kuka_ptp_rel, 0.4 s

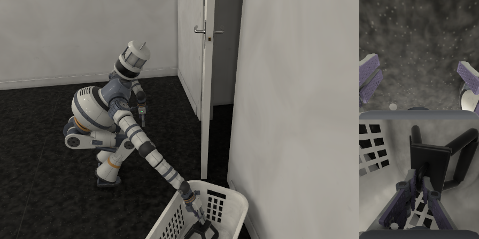R joints 101 61 76 38 -50 -23 88, 510 -641 157, 39 -18 -90, -70 58 -42, 9. L joints 146 84 28 135 -134 -54 65, 281 330 214, 0 0 -100, 0 -100 0, 120. Torso joints 14. Camera 183 -1819 1533, 15 84 -52, 98 -18 -1

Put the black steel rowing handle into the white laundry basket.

R: PTP_REL {A1 -0.16, A2 -0.13, A3 0.08, A4 -0.21, A5 0.26, A6 0.00, A7 -0.24}
R: GRIP(0.0)
